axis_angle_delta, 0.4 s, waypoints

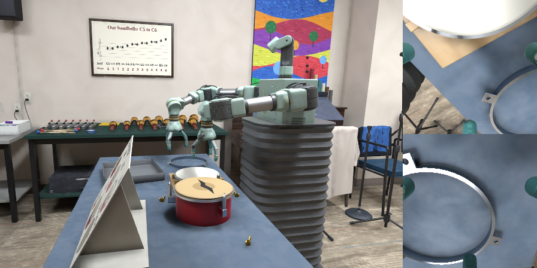R 537 -332 95, -2 -1 -100, -52 -85 2, 120, tips 0 -68 147, 59 34 147, -59 34 147. L 399 -78 95, -1 -2 -100, 100 -3 -1, 120, tips 0 68 147, 59 -34 146, -59 -34 146. Base. Camera 718 1283 462, -20 -96 -18, -98 20 2

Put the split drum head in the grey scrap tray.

right position: -0.7 14.7 4.3; rotation: 0.04 -0.04 -1.00 6.9; gripper: 12.1; thumb: 0.0 0.0 0.0; index: 0.1 0.0 0.0; middle: -0.1 0.0 0.0
left position: 2.4 16.3 4.3; rotation: 0.08 -0.03 -1.00 6.7; gripper: 12.0; thumb: 0.0 0.0 0.0; index: 0.0 0.0 0.0; middle: 0.1 -0.1 0.1
base: 0.0 0.0 0.0
